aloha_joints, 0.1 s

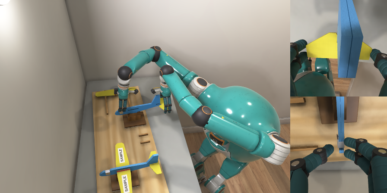R joints 134 106 -88 107 -78 90 141, 489 -415 141, 16 -3 -99, 35 93 3, 16, tips 0 -17 145, 12 17 147, -12 17 147. L joints 150 -16 -63 50 -78 98 -10, 254 -318 125, -1 1 -100, -35 -94 0, 106, tips 0 62 145, 12 -60 147, -12 -61 147. Torso joints 329. Base. Camera 825 348 1022, -39 -60 -70, -84 54 1
[2.609, -0.281, -1.105, 0.870, -1.361, 1.711, -0.182, 0.84, 0.000, 0.062, 0.145, 0.012, -0.060, 0.147, -0.012, -0.061, 0.147, 2.336, 1.847, -1.543, 1.863, -1.357, 1.576, 2.454, 0.13, 0.000, -0.017, 0.145, 0.012, 0.017, 0.147, -0.012, 0.017, 0.147, 0.329, 0.000, 0.000, 0.000]

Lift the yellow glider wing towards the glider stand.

[2.610, -0.289, -1.106, 0.830, -1.363, 1.709, -0.208, 0.82, 0.000, 0.060, 0.146, 0.012, -0.058, 0.147, -0.012, -0.060, 0.147, 2.341, 1.858, -1.518, 1.769, -1.345, 1.643, 2.356, 0.37, 0.000, -0.036, 0.145, 0.012, 0.036, 0.147, -0.012, 0.036, 0.147, 0.329, 0.000, 0.000, 0.000]
